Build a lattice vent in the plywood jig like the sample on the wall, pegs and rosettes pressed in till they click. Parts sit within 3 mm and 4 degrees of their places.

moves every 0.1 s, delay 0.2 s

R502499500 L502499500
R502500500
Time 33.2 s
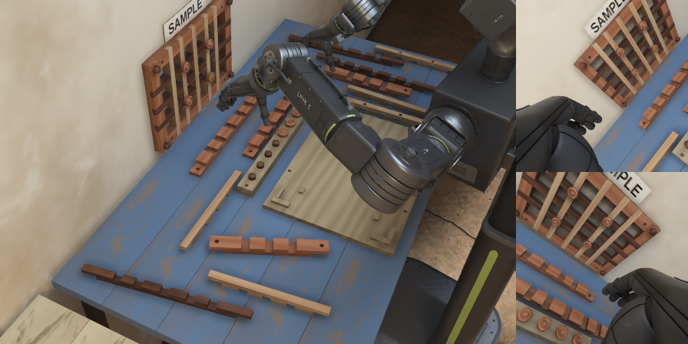C544 R540707567500600500421500562080t513490603i518589604m503590605r489590602l476588586e619642596 L497689493500600500579500438081t513510603i518411604m503411605r489410602l476412586e555658415

hold
Re497497500 L502500500e499497499
Re496494500 Le498495499
Re495491501 Le498492498
Re494491501 Le497491498
R501500500e493489501 Le497490498
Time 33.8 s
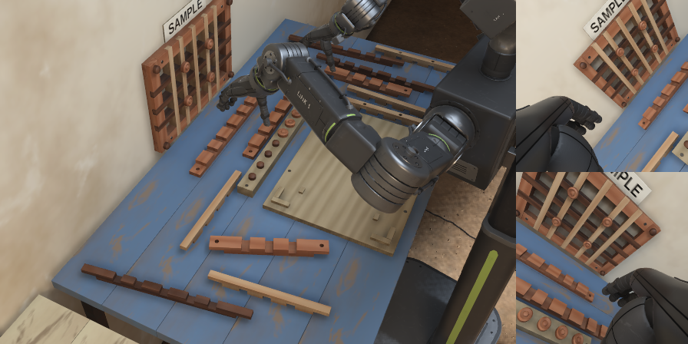C544 R540707567500600500421500562080t513490603i518589604m503590605r489590602l476588586e618641596 L497689493500600500579500438081t513510603i518411604m503411605r489410602l476412586e555657415

Re492488500 Le497488498
Re491486500 Le497486498
Re491485501 L501500500e497484498
R502500501e490484501 Le497483498
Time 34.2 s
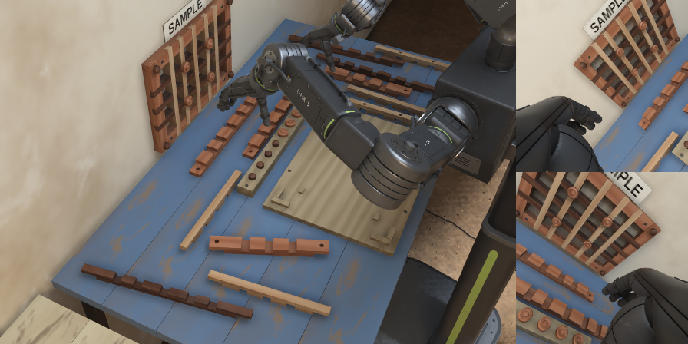C544 R540707567500600500421500562080t513490603i518589604m503590605r489590602l476588586e616636596 L497689493500600500579500438081t513510603i518411604m503411605r489410602l476412586e554652414

Re489484501 Le496482498
Re489484500 Le496480498
Re488485500 Le497480499
Re489486500 Le497480499
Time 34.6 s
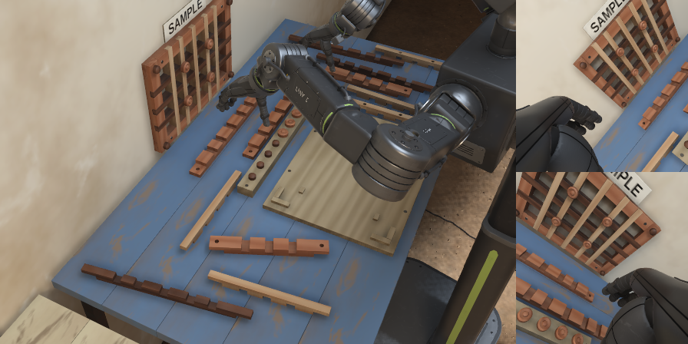C544 R540707567500600500421500562080t513490603i518589604m503590605r489590602l476588586e612630597 L497689493500600500579500438081t513510603i518411604m503411605r489410602l476412586e553646413

Re489487500 Le496481500
Re489487500 Le496481500
R502499500e489487500 Le495481500
Re488487499 Le495480500
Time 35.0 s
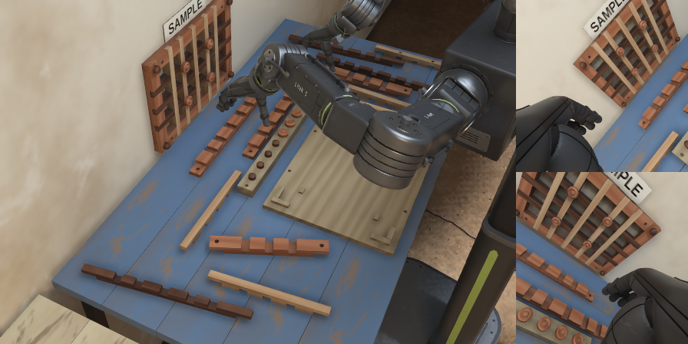C544 R540707567500600500421500562080t513490603i518589604m503590605r489590602l476588586e609626597 L497690493500600500579500438081t513510603i518411604m503411605r489410602l476412586e552639413

Re488487499 Le494480501
Re488488499 L502499500e494481501
Re490490499 Le494484501
R502499500e491492500 L502498500e495487501
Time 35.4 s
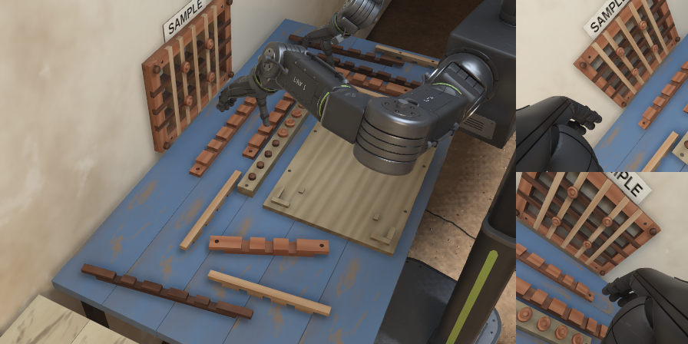C544 R540707567500600500421500562080t513490603i518589604m503590605r489590602l476588586e605621596 L497690493500600500579500438081t513510603i518411604m503411605r489410602l476412586e550632413

Re493494500 Le496490501
Re495495500 Le496493500
hold
Re497498500 Le497497500
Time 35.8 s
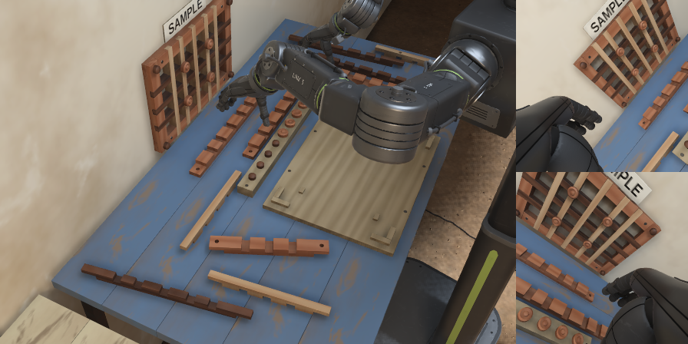C544 R540707567500600500421500562080t513490603i518589604m503590605r489590602l476588586e603619596 L497689493500600500579500438081t513510603i518411604m503411605r489410602l476412586e549629413

hold
R501498500
hold
hold
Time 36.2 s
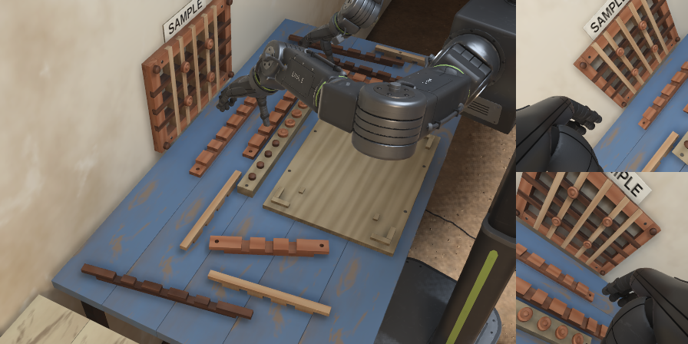C544 R540707567500600500421500562080t513490603i518589604m503590605r489590602l476588586e602618596 L497689493500600500579500438081t513510603i518411604m503411605r489410602l476412586e549627413

hold
Lr500506501l500501500
Li501500500m501500500r500528499l501515506
Li502500500r501552479l504541500
Lm502500500r502548457l506553479
Lr500528459l504538462
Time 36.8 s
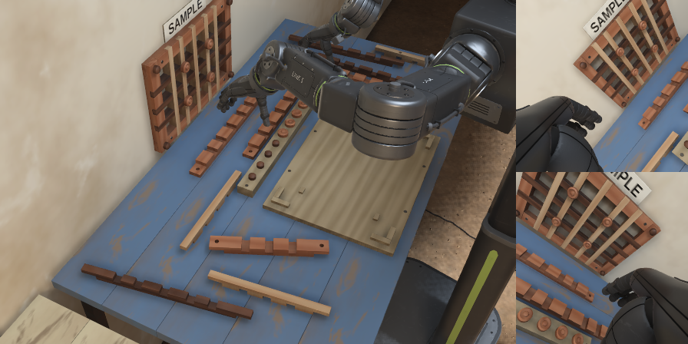C544 R540707567500600500421500562080t513490603i518589604m503590605r489590602l476588586e602618596 L497689493500600500579500438081t513510603i518411604m504411605r489419603l477416587e549627413

Lr500505476l501515465
Lr501500493l500500483
Ll501500497
Lr501500498l501500498
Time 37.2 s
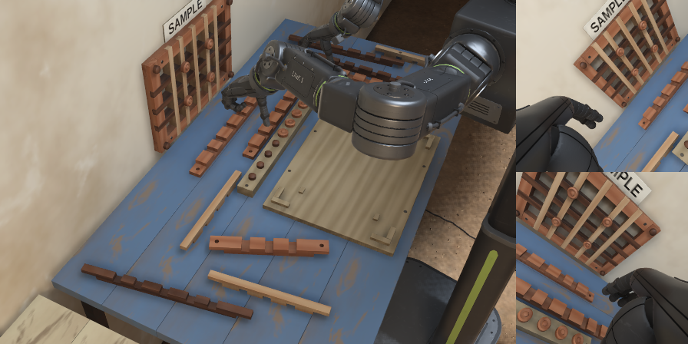C544 R540707567500600500421500562080t513490603i518589604m503590605r489590602l476588586e602618596 L497689493500600500579500438081t513511603i520411604m505411605r491466559l481468554e549627413

Rr500495501l500499500
Ri501500500m501500500r500472498l501485506 Lr500500498
Ri502500500m502500500r501448478l504459500 Lr500500498l500500499
Rr502453460l506447479
Rr501474458l504462462
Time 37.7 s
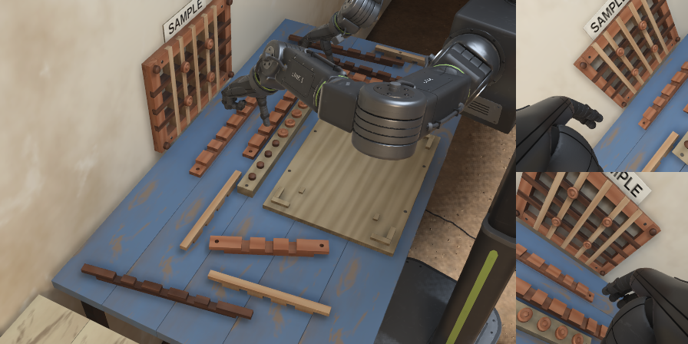C544 R540707567500600500421500562080t513490603i518589604m504590605r490572603l477579590e602618596 L497689493500600500579500438081t513511603i520411604m505411605r492466557l482467551e549627413

Rr501493476l501485465
Rl501499483
Rr500500496l501500495
R502500499499500500500l501501497
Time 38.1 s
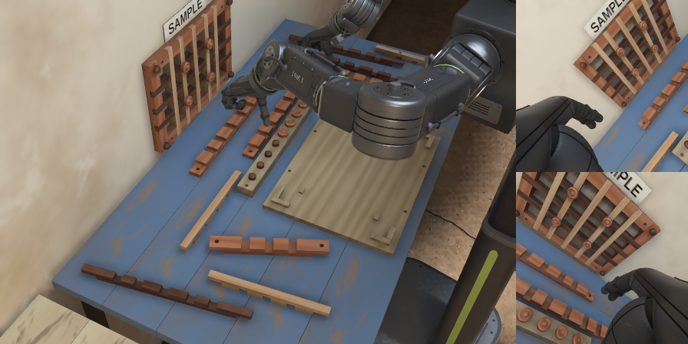C544 R540707567500600500421500562080t513489603i520589604m505590605r491534560l482532557e602618596 L497689493500600500579500438081t513511603i520411604m505411605r492466556l482467550e549627413

R504503493494502500500r500500498l500500498
R506507481484506498500r500500499
R510511465470513496500e500517511
R512511447455520493500e502525518
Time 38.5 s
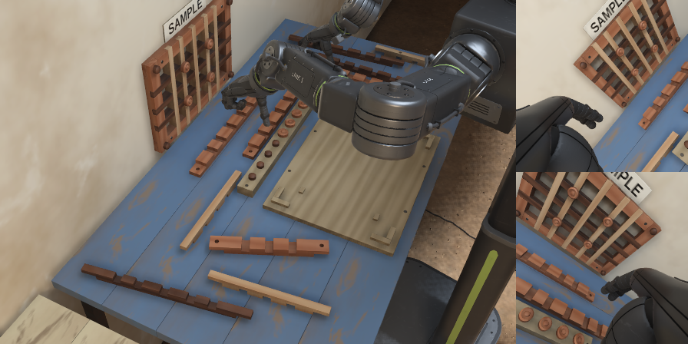C544 R540708566500600496422503562080t513489603i520589604m505590605r492534556l482533550e602619597 L497689493500600500579500438081t513511603i520411604m505411605r492466556l482467550e549627413

R512503431441528491500e504534523
R508487421428537487500e508544529
R499466422416546482500e513554533
R486442436407554475500e519560534
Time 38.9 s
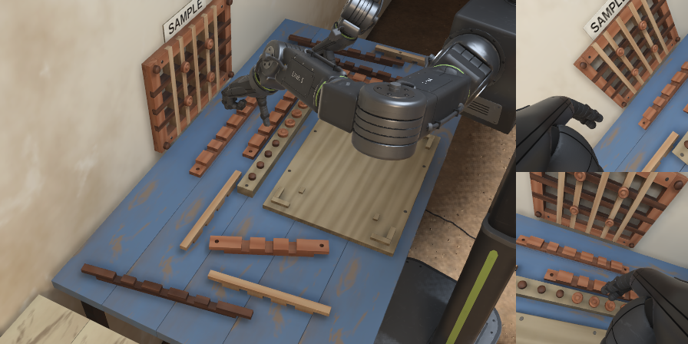C544 R544710546500584446440543567080t513489603i520589604m505590605r492534556l482532550e603629604 L497689493500600500579500438081t513511603i520411604m505411605r492466556l482467550e549627413

R470422465399561469500e526568534
R454413508393567462500e534574532
R444420559388570457500e544577530
R443444610385572453500
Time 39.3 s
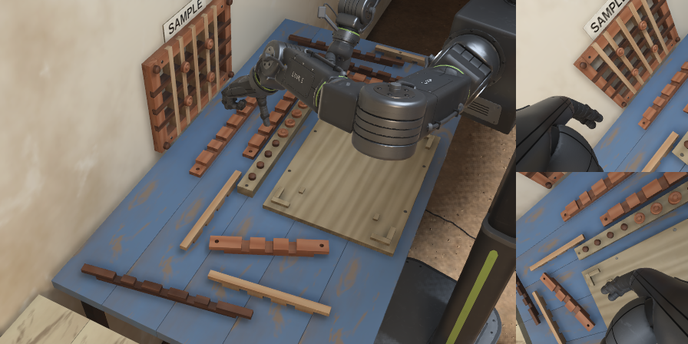C544 R539693524469514406484597519080t513489603i520589604m505590605r492534556l482532550e607643612 L497689493500600500579500438081t513511603i520411604m505411605r492466556l482467550e549627413

R455481651384572453500
R478523676385572454500
R508563681389571458500
R540592668396570463500
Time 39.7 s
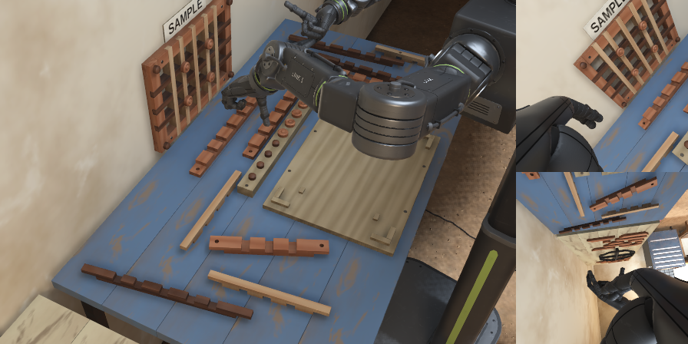C544 R517669555406468489495545411080t513489603i520589604m505590605r492534556l482532550e622665621 L497689493500600500579500438081t513511603i520411604m505411605r492466556l482467550e549627413

R568608644405569467500e565542497
R588610614416566470500e562532495
R598601583427562473500e556523494
R597586556439555476500e548514494
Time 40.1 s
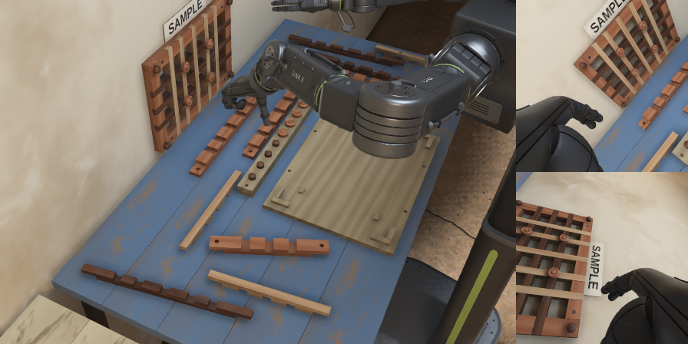C544 R530702620441560555419456461080t513489603i520589604m505590605r492534556l482532550e650686622 L497689493500600500579500438081t513511603i520411604m505411605r492466556l482467550e549627413

R589568535451548479500e540508494
R574551520463538482500e531504495 L501499500
R556534511474528486500
R536520505484518491500
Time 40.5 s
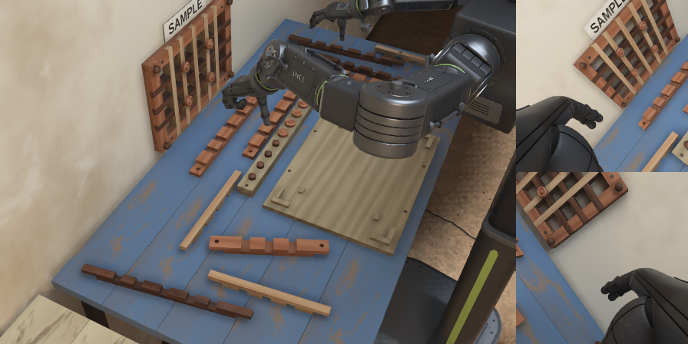C544 R562732637488598518411481542080t513489603i520589604m505590605r492534556l482532550e665689620 L497689493500600500579500438081t513511603i520411604m505411605r492466556l482467550e549627413

R519509502492510495500
R508503500
R503500499499501499500
hold
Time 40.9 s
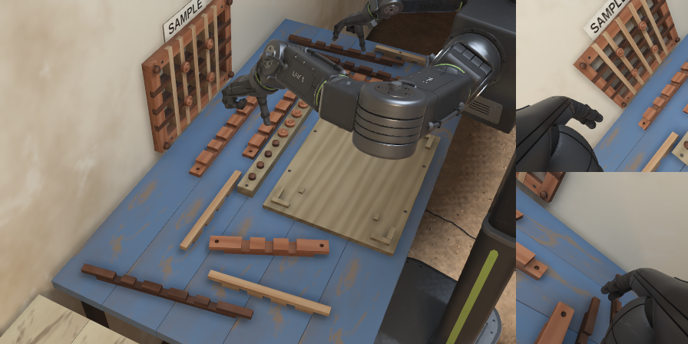C544 R574739639499600501421499561080t513489603i520589604m505590605r492534556l482532550e669689620 L497689493500600500579500438081t513511603i520411604m505411605r492466556l482467550e548627413

hold
R501500500
B500503502
B500511506
B501524512
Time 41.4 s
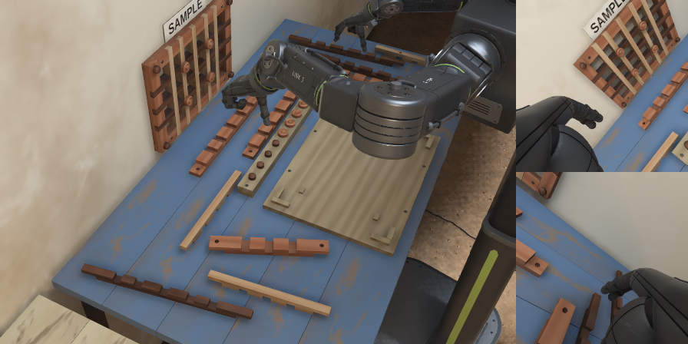C544 R575739639500600500421500562080t513489603i520589604m505590605r492534556l482532550e669689620 L497689493500600500579500438081t513511603i520411604m505411605r492466556l482467550e548627413

B501536519
B501547524
B501555528
B501560531
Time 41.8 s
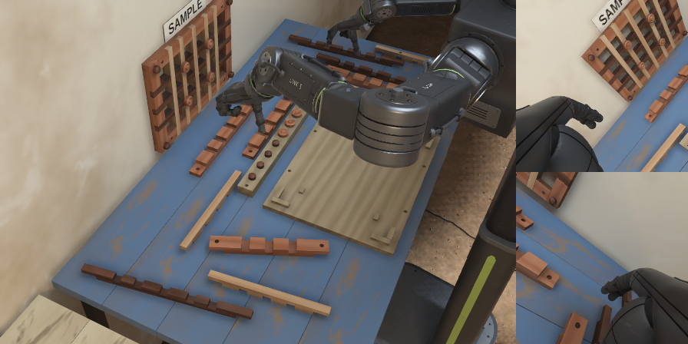C544 R565739631500600499419500559080t513489603i520589604m505590605r492534556l482532550e659689614 L493689483500600500581500441081t513511603i520411604m505411605r492466556l482467550e546627403

B500561532
B500560531
B501556529
B501550526
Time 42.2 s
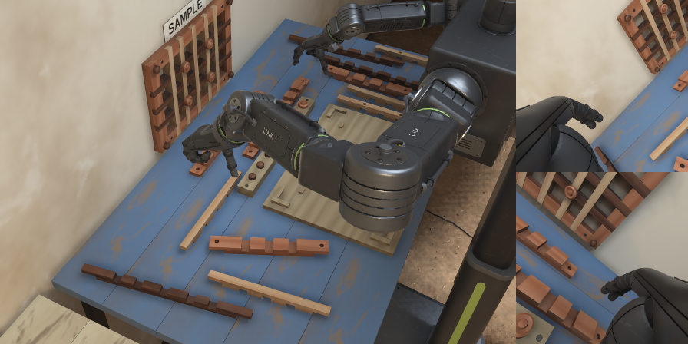C544 R536739600500600500414500551080t513489603i520589604m505590605r492534556l482532550e629689592 L478689446500600500586500449081t513511603i520411604m505411605r492466556l482467550e539627370

B501540521
B500529515
B500516508
hold
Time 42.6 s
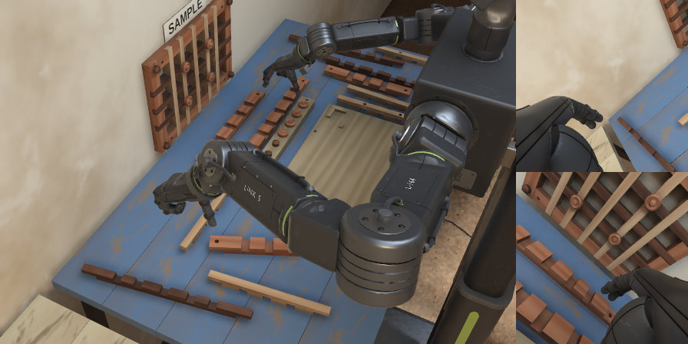C544 R517739577500600500411500545080t513489603i520589604m505590605r492534556l482532550e612689577 L470690419500600501589500455081t513511603i520411604m505411605r492466556l482467550e537627350

hold
hold
hold
hold
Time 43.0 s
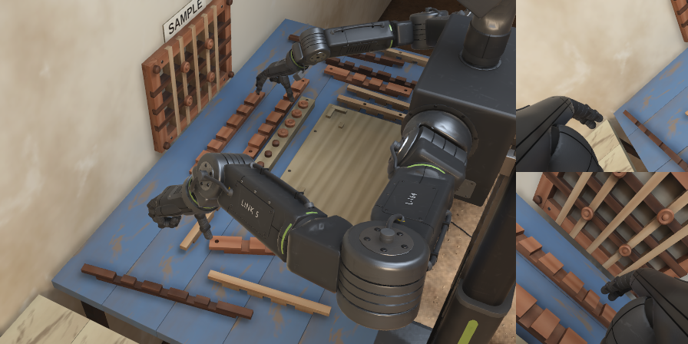C544 R516739575500600500410500544080t513489603i520589604m505590605r492534556l482532550e611689576 L470689417500600500590500456081t513511603i520411604m505411605r492466556l482467550e536627349

hold
hold
hold
hold
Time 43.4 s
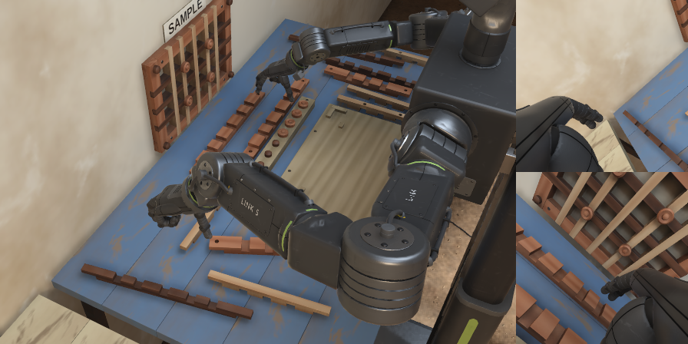C544 R515739575500600500410500544080t513489603i520589604m505590605r492534556l482532550e611689576 L469689416500600500590500456081t513511603i520411604m505411605r492466556l482467550e536627349

R502501502t500505501i500492501m500494500
R502503504t500511501i500486501m500489500
R503505507t500511501i500486501m500488500
R504507510t500513500i500489500m500488500
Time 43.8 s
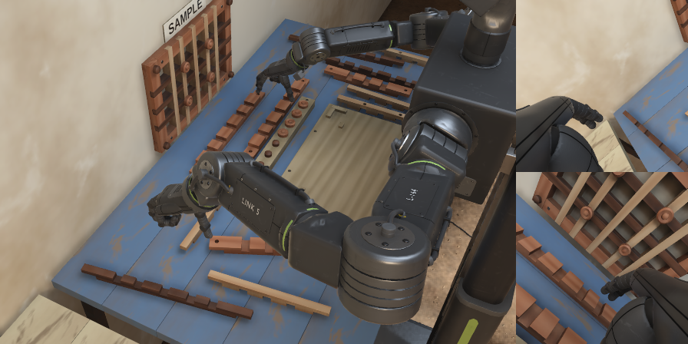C544 R515739575500600500410500544080t513492604i520584605m505586605r492534556l482532550e611689576 L470689417500600500590500456081t513511603i520411604m505411605r492466556l482467550e536627349

R505509514t500512500i500490500m500488500
R506511517t500510500i500496500m500490500
R507513519i500496500m500495500
R507515520t500504500
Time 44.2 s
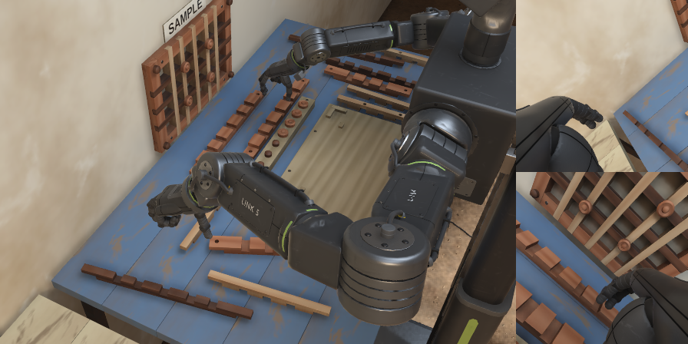C544 R516741578500600500410500544053t513506605i520570606m505573605r492534556l482532550e612689576 L470689416500600500590500456081t513511603i520411604m505411605r492466556l482467550e536627349

R507517519t501517497i500490498m500493498r500500498l500501498
R506519516t500503500i500498500m500497500r500500499l500501500
R505519512t500497500i500501500m500500501
R503519507m500503501r500500501l500500501
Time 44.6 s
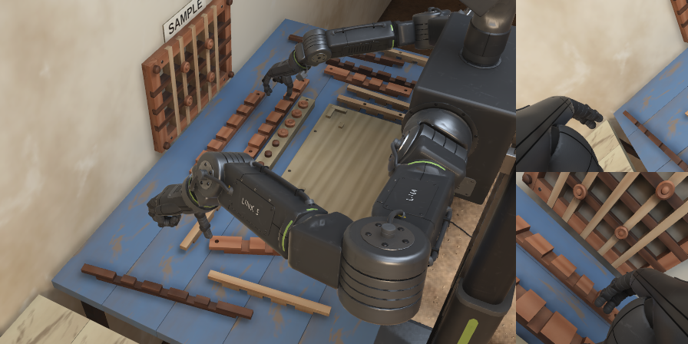C544 R518747585500600500410500544032t513519604i520563605m505565604r492534555l482533549e614689576 L470689416500600500590500456081t513511603i520411604m505411605r492466556l482467550e536627349

R502517504
R501516501
R501514500
R501512500
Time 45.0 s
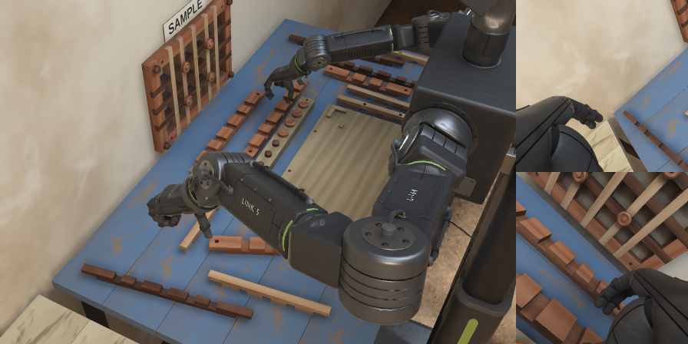C544 R519754588500600500410500544041t513512604i520566605m505566605r492534555l482533550e613691575 L470689416500600500590500456081t513511603i520411604m505411605r492466556l482467550e536627349

R501508500
R501506500
hold
hold
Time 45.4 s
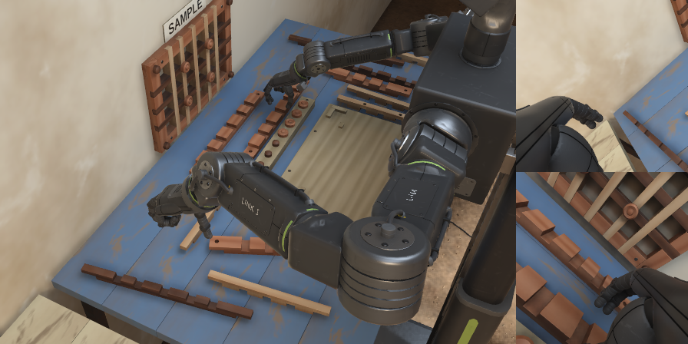C544 R519757588500600500410500544041t513512604i520566605m505567605r492534555l482533550e612692574 L470689416500600500590500456081t513511603i520411604m505411605r492466556l482467550e536627349

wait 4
R502499499
hold
hold
R501499500
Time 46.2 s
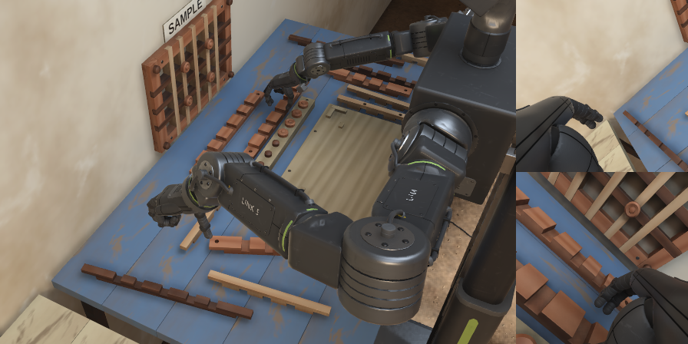C544 R519758588500600500410500544041t513512604i520566605m505567605r492534555l482533550e612693574 L470689416500600500590500456081t513511603i520411604m505411605r492466556l482467550e536627349

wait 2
R499505501
R497510502
R496517502500501501500
R496519502
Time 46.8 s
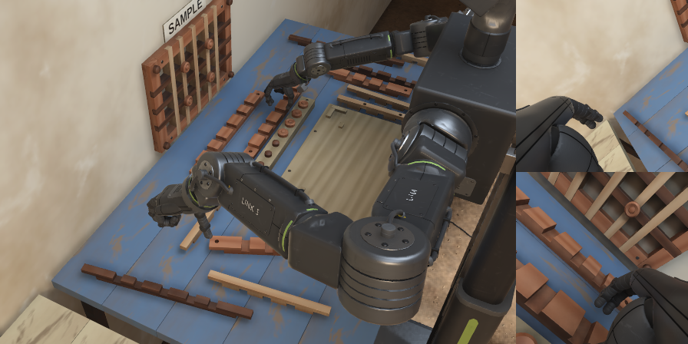C544 R519759588500600500410500544041t513512604i520566605m505567605r492534555l482533550e612694573 L470689416500600500590500456081t513511603i520411604m505411605r492466556l482467550e536627349

R498518501
R499514501
R500508500
Rt500501500
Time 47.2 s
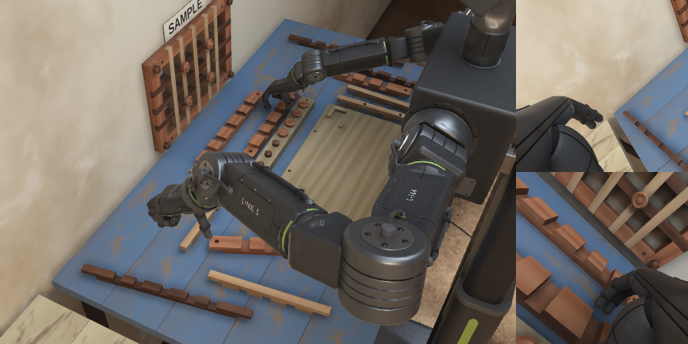C544 R517765589499600500411500545041t513512604i520566605m505567605r492534555l482533550e609696571 L470689416500600500590500456081t513511603i520411604m505411605r492466556l482467550e536627349

hold
hold
R501500500t500501500i500497500m500497500
Ri500495500m500495500
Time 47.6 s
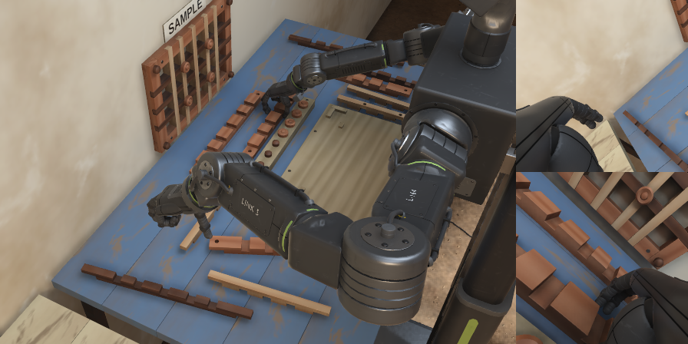C544 R517767589500600500411500545041t513512604i520566605m505567605r492534555l482533550e609697571 L470689416500600500590500456081t513511603i520411604m505411605r492466556l482467550e536627349

Rm500495500
Ri500495500m500495500
Ri500495500m500495500
Ri500495500m500495500
Ri500495500m500495500
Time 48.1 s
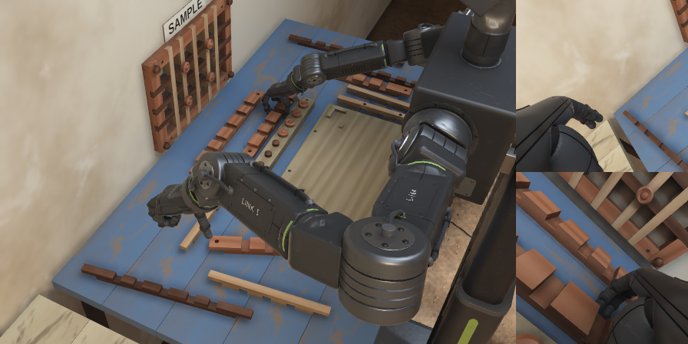C544 R517767589499600500411500545036t513512604i520561605m505561605r492534555l482533550e609697571 L470689416500600500590500456081t513511603i520411604m505411605r492466556l482467550e536627349

Ri500495500m500495500
Rt500503500i500499500m500499500
Rt500509499i500498499m500498498r500500499l501500499
Rt501514499i499497499m500496498r500500497l501500498
Rt501514498i499495498m500495498
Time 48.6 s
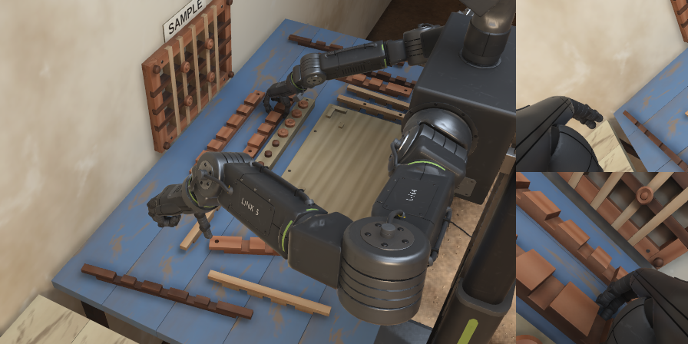C544 R517767589499600500411499545031t513511604i520556606m505556606r492534555l482533550e609697571 L470689416500600500590500456081t513511603i520411604m505411605r492466556l482467550e536627349

Rt501514498i499493498m500493498l501500498
R500495500r500500498l500500498
R501489500r500500498
R501479500r500500498l500500498
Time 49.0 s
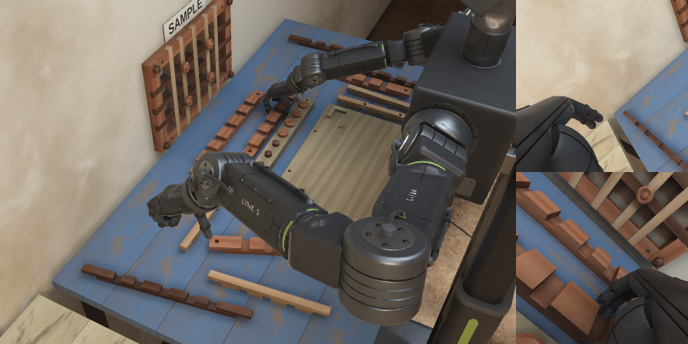C544 R517767589500600500411500545029t513514605i520556605m506556605r492534552l483533547e609697571 L470689416500600500590500456081t513511603i520411604m505411605r492466556l482467550e536627349

R502470499
R503458496r500500498l500501498
R506451491e512478515
R515452476499500500500
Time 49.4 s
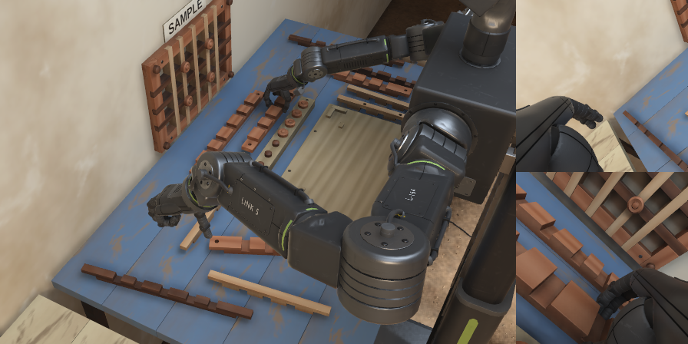C544 R517758589499600500411499545029t513514605i520556605m506556605r492534550l482533545e611694573 L470689417500600500590500456081t513511603i520411604m505411605r492466556l482467550e536627349

R525461459498500500500r500501498l500501498
R533475445497500500500
R538487437497500501500
R540496434497500501500
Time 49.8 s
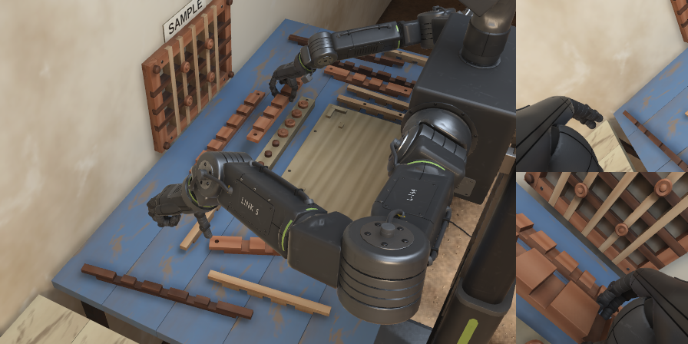C544 R524744578499600499411499545029t513514605i520556605m506556605r492534548l482535543e620687577 L470689417500600500590500456081t513511603i520411604m505411605r492466556l482467550e536627349

R540500434496500501500r500501499
R539504435
R536510440496500501500
R528520453
